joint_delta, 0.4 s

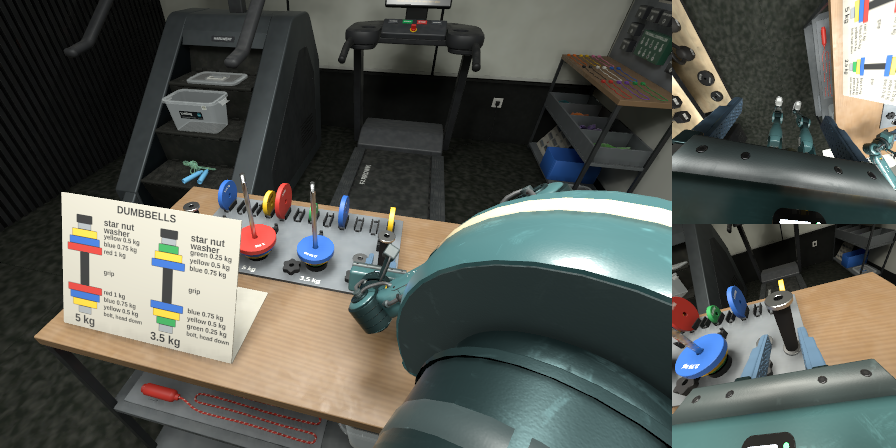R joints 22 70 -74 104 -13 -89 -47, 364 -543 110, 44 -83 -34, -88 -47 0, 38. L joints 126 23 -115 63 123 -97 34, 547 179 497, 0 0 -100, 0 -100 0, 110. Torso joints 499. Base. Head -49 39. Camera 86 -65 658, 51 -59 -63, -75 -66 0

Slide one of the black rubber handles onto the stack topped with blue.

R501499499488501511502514 L499500500500500500500500 B500500500
